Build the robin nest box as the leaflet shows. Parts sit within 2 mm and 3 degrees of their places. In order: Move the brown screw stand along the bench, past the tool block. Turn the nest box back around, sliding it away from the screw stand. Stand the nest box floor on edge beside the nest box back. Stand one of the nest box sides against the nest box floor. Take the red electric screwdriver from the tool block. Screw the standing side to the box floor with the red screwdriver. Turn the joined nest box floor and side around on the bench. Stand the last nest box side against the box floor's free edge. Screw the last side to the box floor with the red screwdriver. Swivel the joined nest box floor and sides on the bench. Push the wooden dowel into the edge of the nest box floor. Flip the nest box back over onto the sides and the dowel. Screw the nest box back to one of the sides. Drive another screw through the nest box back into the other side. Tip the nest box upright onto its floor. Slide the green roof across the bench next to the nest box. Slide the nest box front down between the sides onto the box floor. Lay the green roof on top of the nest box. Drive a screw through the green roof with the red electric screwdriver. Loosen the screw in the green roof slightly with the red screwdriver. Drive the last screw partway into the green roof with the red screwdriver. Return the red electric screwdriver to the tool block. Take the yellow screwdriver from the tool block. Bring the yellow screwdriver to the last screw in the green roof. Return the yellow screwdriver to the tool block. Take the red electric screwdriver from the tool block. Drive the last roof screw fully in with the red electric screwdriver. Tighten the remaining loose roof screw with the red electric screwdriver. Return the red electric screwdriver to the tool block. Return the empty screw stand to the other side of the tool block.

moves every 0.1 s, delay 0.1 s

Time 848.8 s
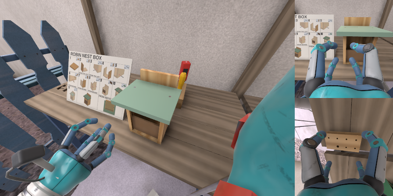C539 R596584273493599485594512532108t500439623i561500623m500561623r440500623e617507215 L470559289540500591564429472046t500530623i530500623m500471623r471500623e415541178 E458538

R497524494507500497500
R498521495
R499516497502501499500e490508496
R500511499e492507498
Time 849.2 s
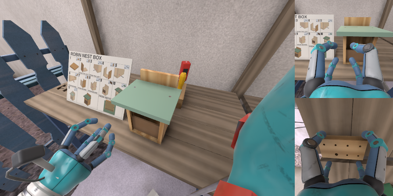C539 R595593271496600491594507533108t500439623i561500623m500561623r440500623e612510212 L470559289540500591564429472046t500530623i530500623m500471623r471500623e415541178 E458538

R499507499
hold
hold
hold
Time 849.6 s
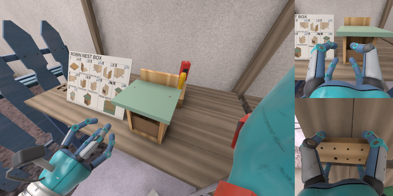C539 R595595271496600492594507532108t500439623i561500623m500561623r440500623e610511212 L470559289540500591564429472046t500530623i530500623m500471623r471500623e415541179 E458538

Rt500506500i494500500m500495500r505500500
hold
Ri494500500m500495500r505500500
Ri494500500m500495500r505500500
Ri494500500m500495500r505500500
Rt500501500i494500500m500495500r505500500
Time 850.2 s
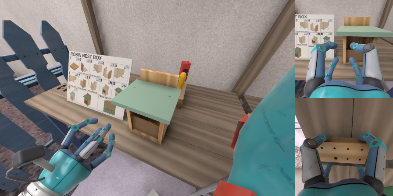C539 R595595271496600492594507532095t500445623i552500623m500554623r447500623e610511212 L470559289540500591564429472046t500530623i530500623m500471623r471500623e415541179 E458538

Rt500503500i494500500m500495500r505500500
Rt500504500i494500500m500495500r505500500
Rt500504500i499500500m500499500r505500500
Rt500504500r500500501
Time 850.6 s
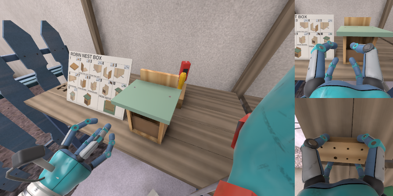C539 R595595271496600492594507532089t500449623i549500623m500551623r450500623e611511212 L470559289540500591564429472046t500530623i530500623m500471623r471500623e415541179 E458538

Rt500502500i494500500m500494500r505500500
Rt500509500i483500499m500483499r516500499
Rt500516499i473500496m500473497r527500496
Rt500518498i471500495m500471496r528500495
Rm500472495
Ri472500494
Rt500517498
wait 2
R501496501
R502491503
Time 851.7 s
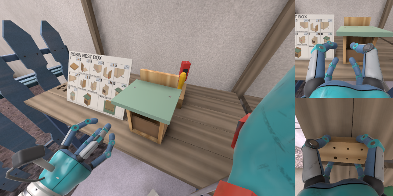C539 R595595271496600492594507532084t500451623i547500623m500548623r454500623e610511212 L470559289540500591564429472046t500530623i530500623m500471623r471500623e415541178 E458538

R503484506
R503478509500499500500
R505472516
R507468522e515497514
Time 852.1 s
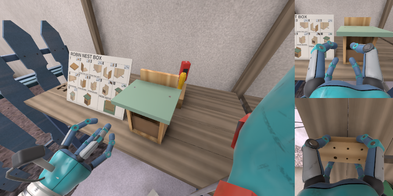C539 R597586275496600492594506533084t500451623i547500623m500548623r454500623e615508214 L470559289540500591564429472046t500530623i530500623m500471623r471500623e415541179 E458538

R508465529501500500500
R509464534
R510464537
R510464538i472500495m501473495
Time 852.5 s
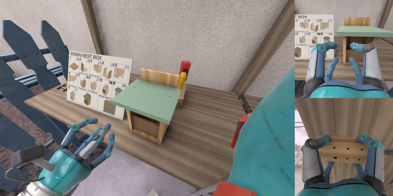C539 R601571289496600493594506533084t500451623i547500623m500548623r454500623e624507225 L470559289540500591564429472046t500530623i530500623m500471623r471500623e415541178 E458538

R509463538m501473495e518499539
R508463538m501473495e515499540
R506462536500502500500m502473495e514497541
R504461535500504500500m502473495e513494541
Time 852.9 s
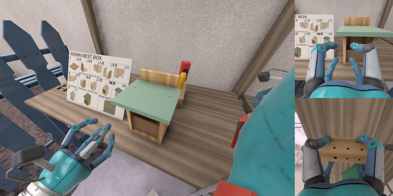C539 R604558304496600493594506533084t500451623i547500623m500548623r454500623e630507238 L470559289540500591564429472046t500530623i530500623m500471623r471500623e415541178 E458538

R500459534500505500500m502473495e510494542
R498457532500506500500m502473495e511484543
R496457531500507500500m502473495e513473542
R495457531500508500500m502473495e510471542
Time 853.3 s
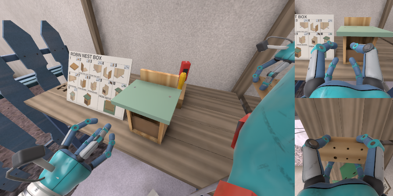C539 R604538320495600493597506523084t500451623i547500623m500548623r454500623e637499260 L470559289540500591564429472046t500530623i530500623m500471623r471500623e415541178 E458538

R495456531500508500500m502473495e508466539
R495457530500508500500m502473495e504468537
R496462527500507500500m502473495e500477532
R497468523500506500500m502473495e497483528
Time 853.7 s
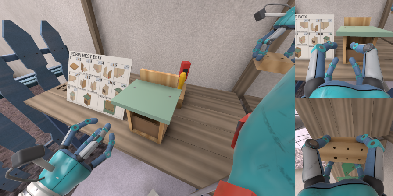C539 R603523332495600493599506513084t500451623i547500623m500548623r454500623e639489273 L470559289540500591564429472046t500530623i530500623m500471623r471500623e415541178 E458538

R498477516500504500500m502473495
R499485510500502500500m502473495
R500492504m502473495
R500496501m503473495
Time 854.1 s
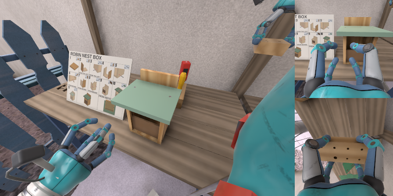C539 R602514338494600493599506508084t500451623i547500623m500548623r454500623e638483282 L470559289540500591564429472046t500530623i530500623m500471623r471500623e415541178 E458538

Rm503473495
Rm503473495
Rm503473495
Rm503473495
Rm503473495
R501499499m503473495
Rm503473495
Rm503473495
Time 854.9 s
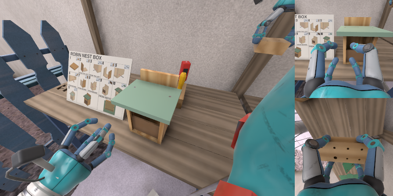C539 R602514338494600494599506508084t500451623i547500623m500548623r454500623e638483282 L470559289540500591564429472046t500530623i530500623m500471623r471500623e415541178 E458538

Rm503473495
Rm503473495
Rm503473495 B500500504
Rm503473495 B500500515
Rm503473495 B500500533
R499499500m504473495 B500500550
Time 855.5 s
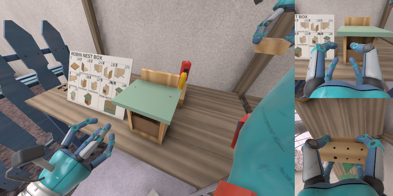C539 R602514338494600494599506508084t500451623i547500623m500548623r454500623e637483284 L470559289540500591564429472046t500530623i530500623m500471623r471500623e416541177 E458538

R497499501m504473495 L499499500 B500501562
Rm504473495 L498499500 B499501570
Rm504473495 B499501573
R501498500m504473495 B500503569
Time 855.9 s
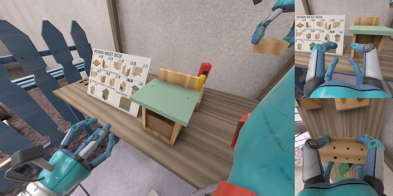C539 R602514338494600494599506508084t500451623i547500623m500548623r454500623e638483282 L470559289540500591564429472046t500530623i530500623m500471623r471500623e415541178 E458538

R500498500m504473495 B500504561
Rm504473495 B499504549
Rm504473495 B499505534
R503499499m504473495 L502499499 B500506516
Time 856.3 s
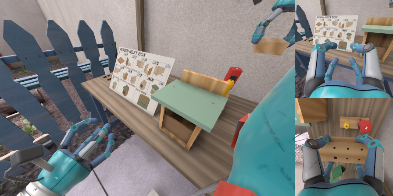C539 R602514338494600493599506508084t500451623i547500623m500548623r454500623e638483283 L470559289540500591564429472046t500530623i530500623m500471623r471500623e415541178 E458538

Rm504473495 B507507505
R501498499m504473495 L501499500 B520507500
Rm504473495 L498500502 B534506491
Rm504473495 B545504481
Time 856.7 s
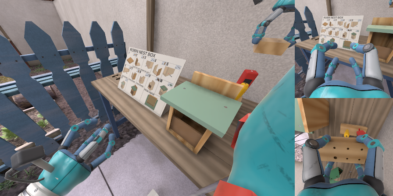C538 R602514338494600494599506508084t500451623i547500623m500548623r454500623e636484285 L470559289540500591564429472046t500530623i530500623m500471623r471500623e413541181 E458538

Rm504473495 B553503481
Rm504473495 L500499500 B558502482
Rm504473495r526500495 B558501482
Rm505473495 B555501483
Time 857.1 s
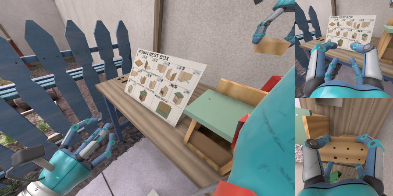C539 R602514338494600494599506508084t500451623i547500623m500548623r454500623e638483282 L470559289540500591564429472046t500530623i530500623m500471623r471500623e415541178 E458538

Rm505473495 B548500484
Rm505473495 B537500485
Rm505473495 B523500487
Rm505473495r525500495 B510500489
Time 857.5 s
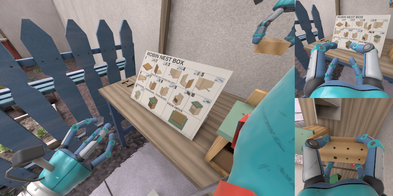C539 R602514338495600493599506508084t500451623i547500623m500548623r454500623e639483281 L471559289541500591564429472046t500530623i530500623m500471623r471500623e415541178 E458538

R503498496m505473495
Rm505473495
Rm505473495
Rm505473495
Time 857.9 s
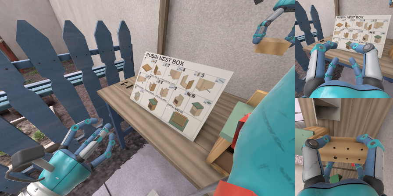C538 R602514338494600494599506508084t500451623i547500623m500548623r454500623e638483282 L470559289540500591564429472046t500530623i530500623m500471623r471500623e415541179 E458538

Rm505473495
Rm505473495
Rm505473495
Rm505473495
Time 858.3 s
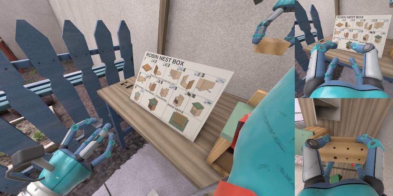C539 R602514338494600494599506508084t500451623i547500623m500548623r454500623e638483282 L470559289540500591564429472046t500530623i530500623m500471623r471500623e415541179 E458538

Rm505473495
R500500501m505473495 B500500500
R500503504m505473495
R499507510500501500500m505473495
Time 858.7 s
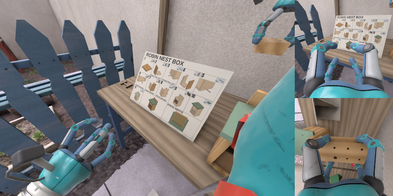C539 R602515338494600493599506508084t500451623i547500623m500548623r454500623e638483282 L470559289540500591564429472046t500530623i530500623m500471623r471500623e415541178 E458538

R497513517500502500500m505473495
R496519524500503500500m505473495
R496525530500503500500m505473495
R495529534500503500500m505473495
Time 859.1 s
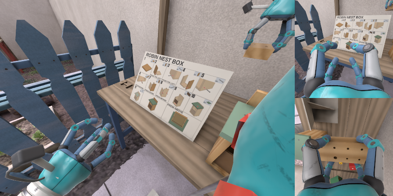C539 R601522347494600493600506505084t500451623i547500623m500548623r454500623e636483289 L470559289540500591564429472046t500530623i530500623m500471623r471500623e415541178 E458538

R495531535500504500500m505473495
R495533535501504500500m505473495
R495535532501503501500m505473495
R496537529m505473495
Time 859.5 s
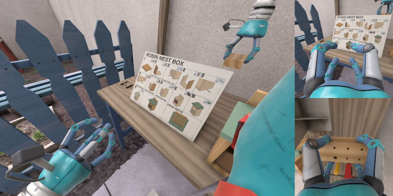C539 R599537362494600493600506500084t500451623i547500623m500548623r454500623e630484300 L470559289540500591564429472046t500530623i530500623m500471623r471500623e415541178 E458538

R496538525501501500500m505473495r524500495
R496538521m505473495e483522517
R497535516m505473495
R497528511m506473495
